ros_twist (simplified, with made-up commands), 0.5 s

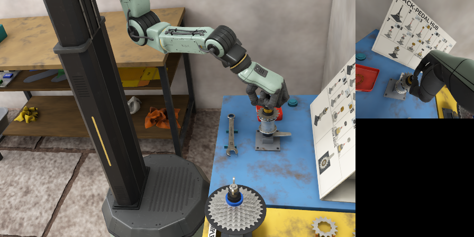R 544 -264 964, 4 -1 -100, 96 -29 4, 2, tips 20 40 128, 24 69 130, 8 54 76, -13 51 67. Base. Camera 490 -1179 1679, -20 76 -62, 98 14 -14

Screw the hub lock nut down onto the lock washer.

twist: {linear: {x: -0.006, y: -0.001, z: 0.000}, angular: {x: 0.00, y: -0.01, z: -1.05}}
gripper: {position: 0.000}
thumb: {thumb_x: 0.000, thumb_y: 0.000, thumb_z: 0.000}
index: {index_x: 0.000, index_y: 0.000, index_z: 0.000}
middle: {middle_x: 0.000, middle_y: 0.000, middle_z: 0.000}
ring: {ring_x: 0.000, ring_y: 0.000, ring_z: 0.000}
cmd_vel: {linear: {x: 0.000, y: 0.000}, angular: {z: 0.000}}
